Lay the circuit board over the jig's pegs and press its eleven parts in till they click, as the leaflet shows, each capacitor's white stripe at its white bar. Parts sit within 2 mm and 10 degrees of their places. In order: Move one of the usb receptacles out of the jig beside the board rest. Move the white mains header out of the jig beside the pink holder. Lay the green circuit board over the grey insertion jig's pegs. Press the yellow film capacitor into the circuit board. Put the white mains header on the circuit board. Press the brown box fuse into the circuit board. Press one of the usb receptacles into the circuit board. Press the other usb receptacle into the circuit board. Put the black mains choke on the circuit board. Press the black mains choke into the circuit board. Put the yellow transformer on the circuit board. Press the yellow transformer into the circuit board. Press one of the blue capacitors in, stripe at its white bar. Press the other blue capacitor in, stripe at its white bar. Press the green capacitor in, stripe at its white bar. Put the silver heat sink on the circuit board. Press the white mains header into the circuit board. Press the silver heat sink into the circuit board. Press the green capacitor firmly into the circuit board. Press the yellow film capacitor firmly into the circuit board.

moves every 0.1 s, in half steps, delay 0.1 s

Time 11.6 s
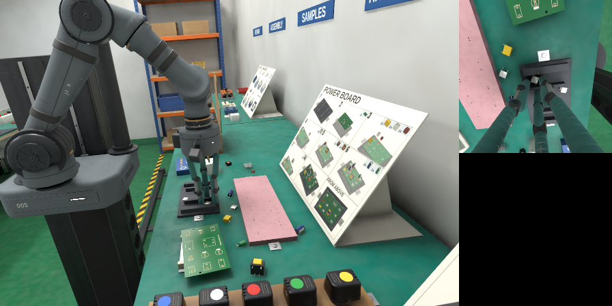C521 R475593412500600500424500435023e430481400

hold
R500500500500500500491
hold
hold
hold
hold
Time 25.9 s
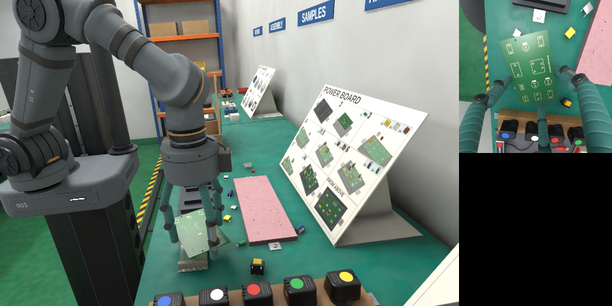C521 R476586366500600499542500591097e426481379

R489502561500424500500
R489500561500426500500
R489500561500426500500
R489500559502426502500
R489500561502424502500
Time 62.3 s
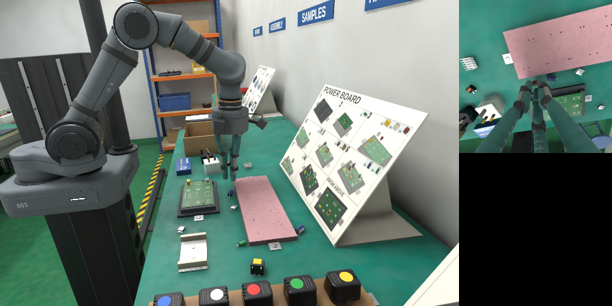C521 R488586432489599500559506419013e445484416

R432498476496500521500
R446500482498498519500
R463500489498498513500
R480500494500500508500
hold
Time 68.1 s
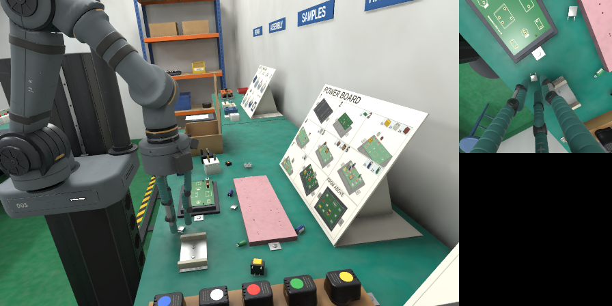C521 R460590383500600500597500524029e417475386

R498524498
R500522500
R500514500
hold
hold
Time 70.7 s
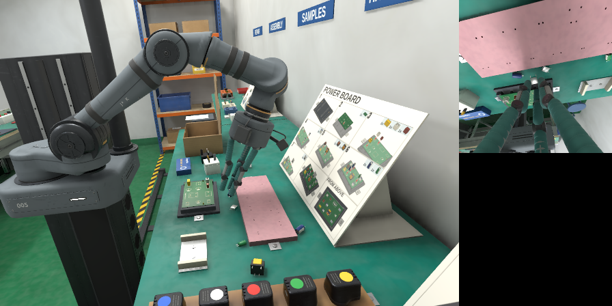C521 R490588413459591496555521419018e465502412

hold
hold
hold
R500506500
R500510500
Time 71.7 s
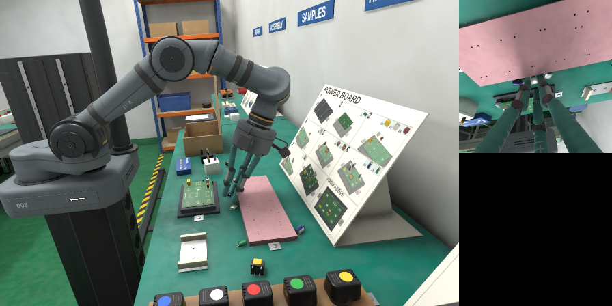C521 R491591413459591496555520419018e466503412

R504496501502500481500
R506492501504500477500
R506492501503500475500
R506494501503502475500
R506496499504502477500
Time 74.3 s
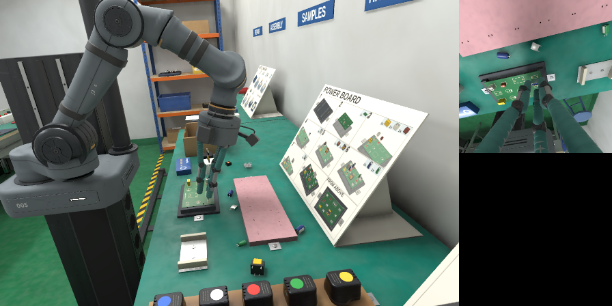C521 R475584408473596496557513419017e444484404

R498510498
R500506500
R500506500498498500500
R500506500
R500504500500500500500
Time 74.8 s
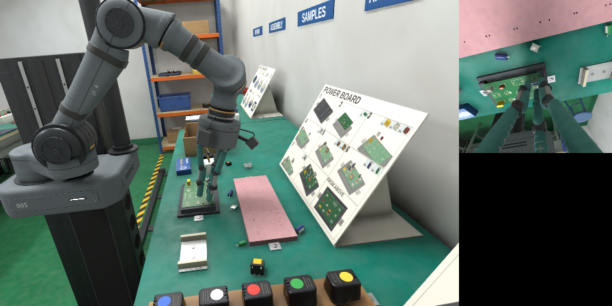C521 R475587407473596495557512419017e445485405

hold
R500500500
hold
hold
hold
R500500500500500498500
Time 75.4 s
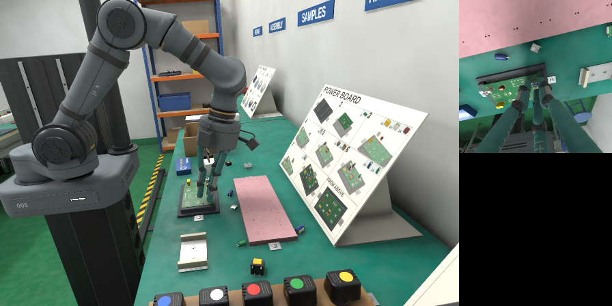C521 R475587408473596496557513419017e445485404

R498502500499500494500
R498506500
R498510500
R500514500
R500518500
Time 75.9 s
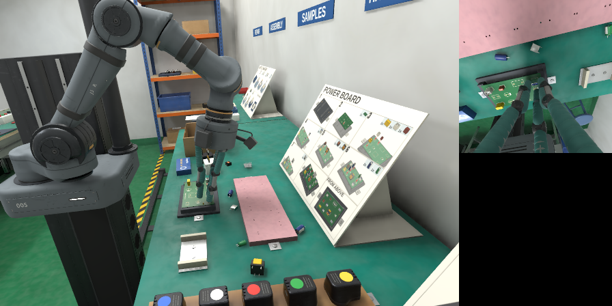C521 R475587408476597495558510419017e444484404

hold
hold
R498508500500500502504
R498502500
R498498500
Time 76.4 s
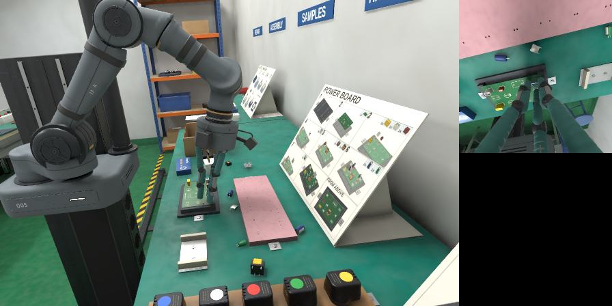C521 R475588408476597495557511419017e444484404

R498496500
hold
hold
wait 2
R500504500502500500510
R500504500502500500506
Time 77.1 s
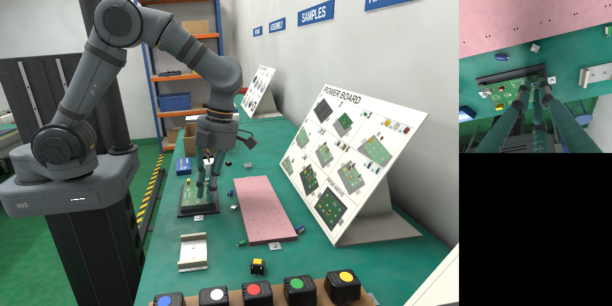C521 R475587408476597495558511419017e443484404

R500502498500500500500
hold
R500498500
R504484499
R512474498500504500511
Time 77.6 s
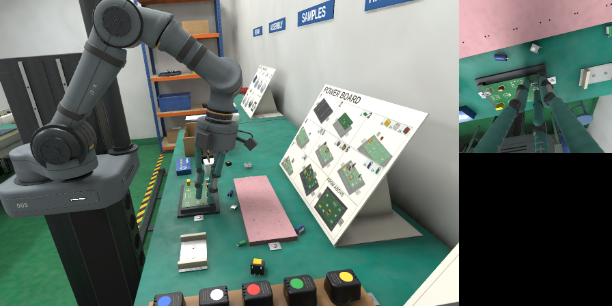C521 R475587407476597496557511419024e443484404

R538478495502516500500
R563490490502526500500
R567506489502528500500
R553518492502522500500
R530524496502512500500
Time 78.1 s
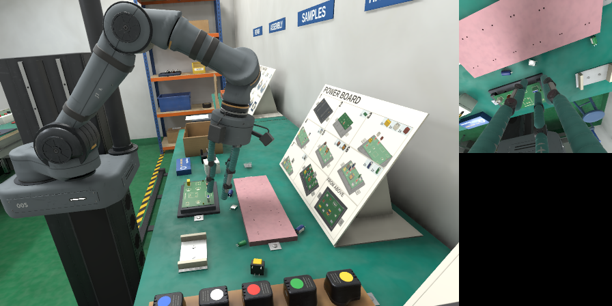C521 R487584405475597502542512410035e452490402

R512528498
R502520500
hold
hold
hold
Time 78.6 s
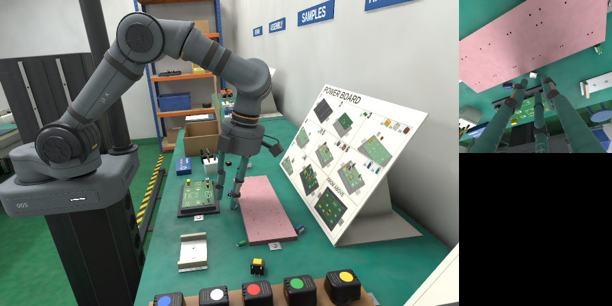C521 R490589405475597503540513409034e454492402

R500510498
R500520498498502498500
R500524498
R500520500500500500500
R500512500
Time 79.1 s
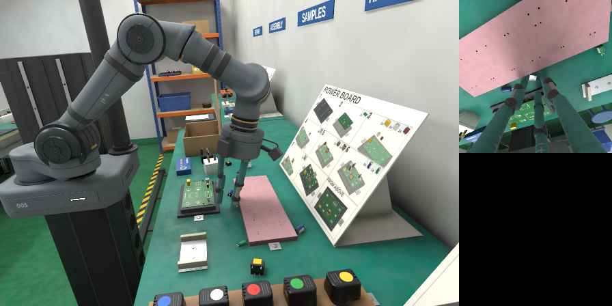C521 R489593405476597502539512409035e455493402

hold
hold
R500500500500500500482
hold
hold
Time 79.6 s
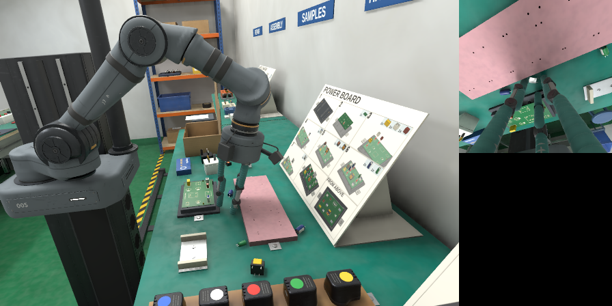C521 R490594405476597503539512409030e456494402

hold
hold
hold
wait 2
R500488498500494498500
R499478494502484498500
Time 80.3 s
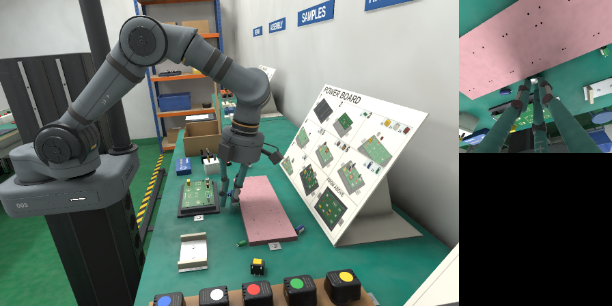C521 R490594405476597502539512409019e455493402

R496480489501466496500
R497492482503448493500
R496498480502436491500
R495500476501430494500
R493500477499428494500
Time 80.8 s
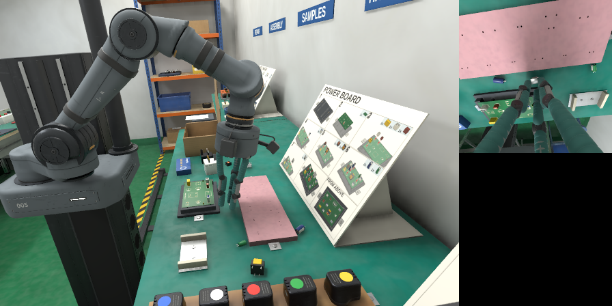C521 R489590401482598495574510434019e450489401

R494500479497428496500
R493500477496428499500
R495500476496426501500
R495500476494428501500
R496500478493430503500
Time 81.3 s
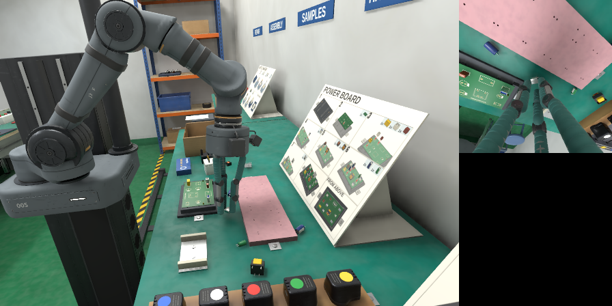C521 R487591394491598483600508496019e444485401

R494502481493440503500
R497506484494452503500
R496514491496472503500
R497518496498488502500
R500514498
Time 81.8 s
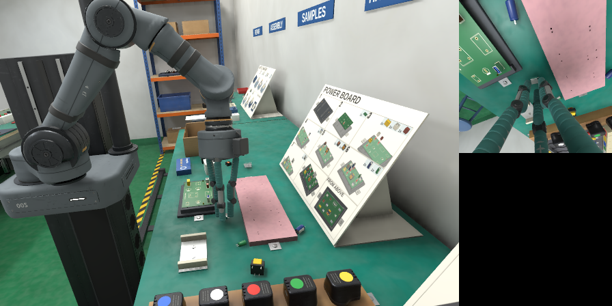C521 R486593391498597476592512538019e442485401

hold
R500500500500500500500
hold
R502500500500500500511
hold
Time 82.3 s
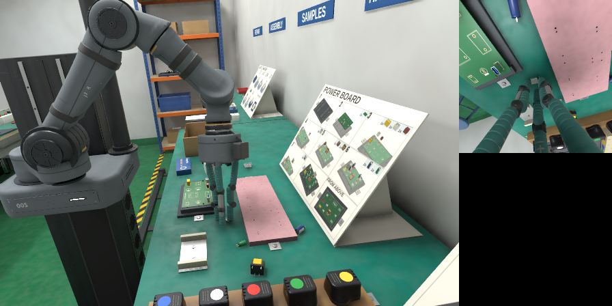C521 R486594390497597476591512539019e442485401

R500498500
R500486500500502500500
R498474500502510498500
R498476502505530493500
R496488503508548488500
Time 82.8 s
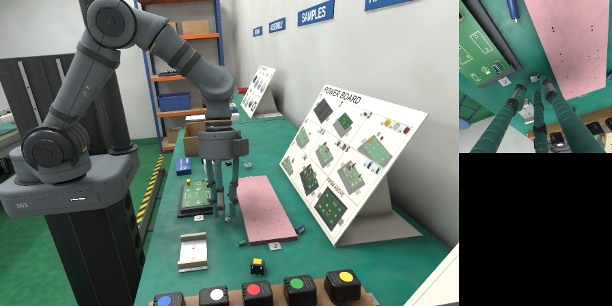C521 R486590391498597477594510533030e440483401

R496496503508560486500
R494500503509568486500
R496502503510570488500
R496502503510570490500
R497500505510570490500
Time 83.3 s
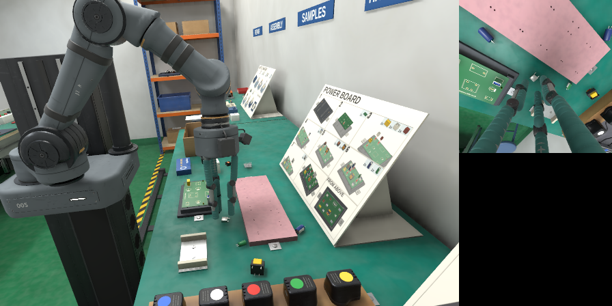C521 R485590391498599486597498475030e438482397

R495500505511570492500
R494500503511570492500
R496500503511568494500
R496500503509564496500
R496500503508558498500
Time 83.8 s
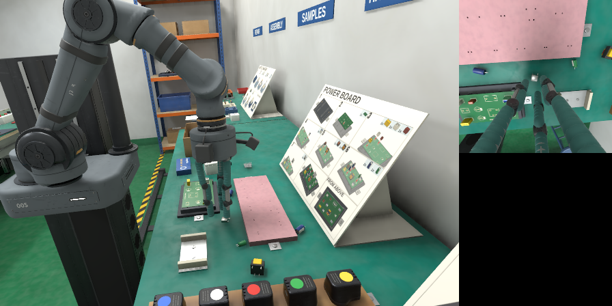C521 R484589392500600496562497422030e436481394

R498500502506544499500
R498500502506528499500
R498500500502512500500
R500500500500504500500
hold
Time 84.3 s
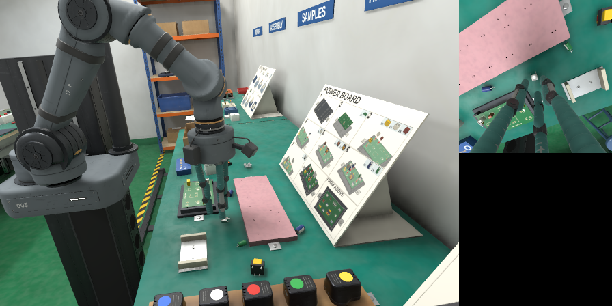C521 R483590393500600500536500407030e435481393

R500500500
R500502500
R500510500500496500500
R500520500500494500500
R500524500
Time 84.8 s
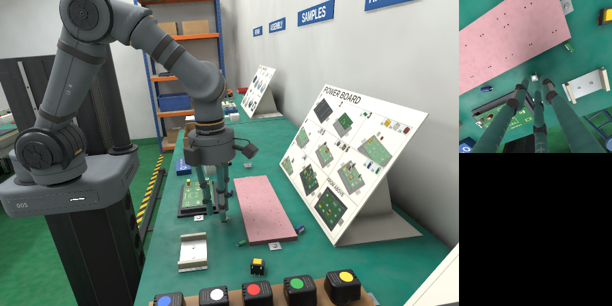C521 R483592393500600500538500408030e436482393

R500522500
R500514500
hold
hold
R500500500500500500486
R500500500
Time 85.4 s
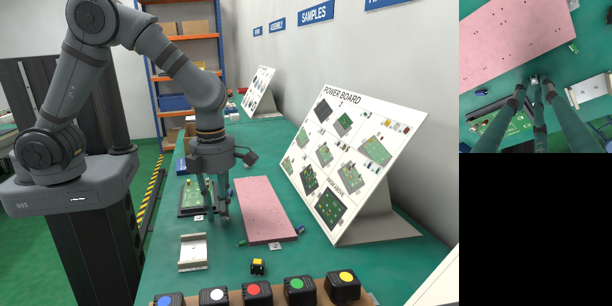C521 R483595393500600500539500408030e438483393

hold
hold
hold
hold
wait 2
R500484502500498502500
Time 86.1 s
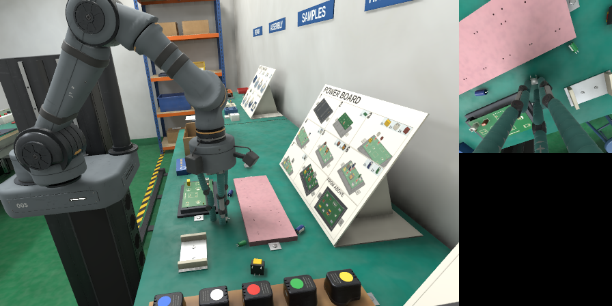C521 R483595393500600500539500408018e438483393

R503472507499496506500
R513476526498488521500
R523488546499480537500
R531496555499476545500
R529500554500476543500
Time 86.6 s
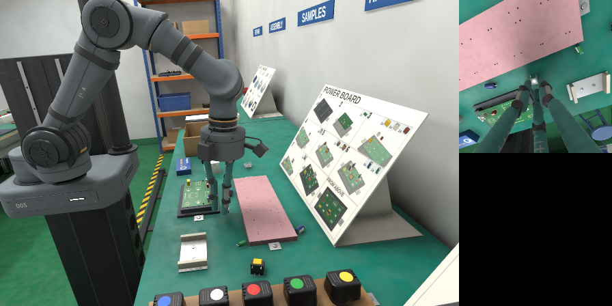C521 R487590399481598499548508412018e452490401

R519502543501482535500
R512502530501488524500
R507500515500494512500
hold
hold
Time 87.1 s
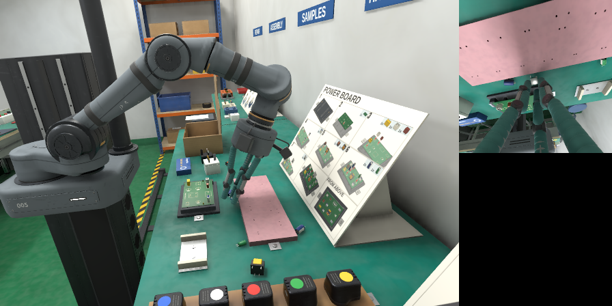C521 R491590408460591496555521419018e465502408

hold
R500508500
R500512502
R502510502
R506504501
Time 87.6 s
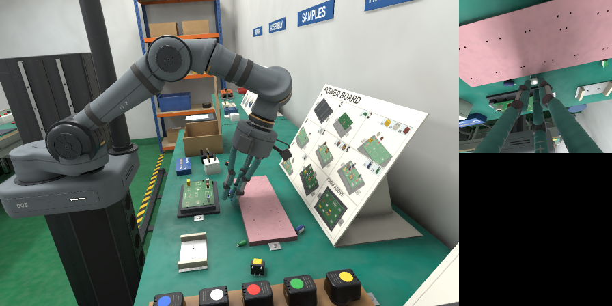C521 R491591408460591496554520419018e466503408

R506500501
hold
R504498501500500490500
R504496501502500481500
R506492501503500475500
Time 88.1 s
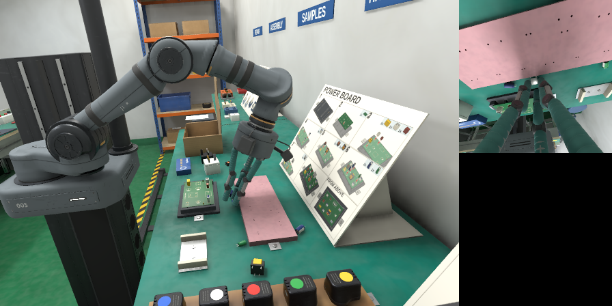C521 R492591408463593496555518419018e463500408

R506494501503500475497
R506496501504500477500
R506496501504500477500
R506496499504500477500
R506498499502500479500
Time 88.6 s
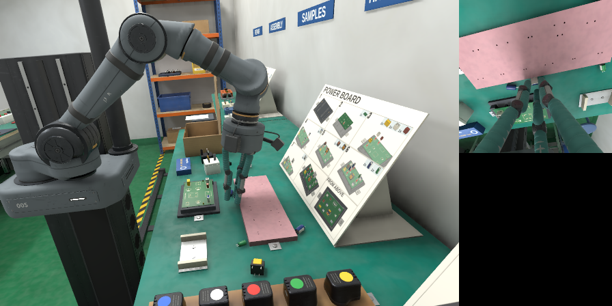C521 R493590408485599498558508419018e451490404

R504498499501500485500
hold
hold
hold
R500484500
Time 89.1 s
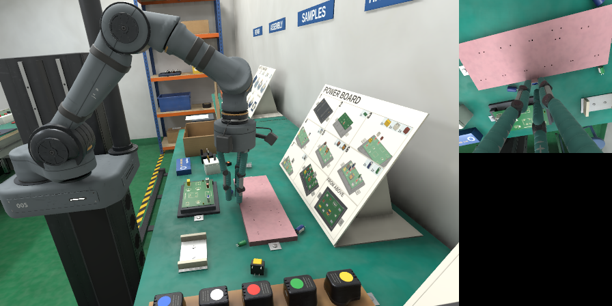C521 R494590408493600499559503419018e447487403

R496464499500500500492
R479446498
R458442496500500502500
R426462494500500508500
R399488495498502513500
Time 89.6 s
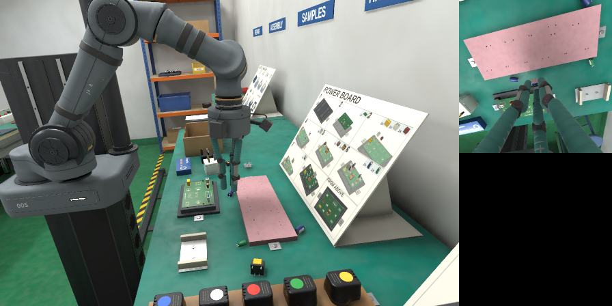C521 R488579407493600499559503419017e437480401

R391500495499502515500
R395504494498502513500
R420512495498502511500
R449522498500500508500
R475530499
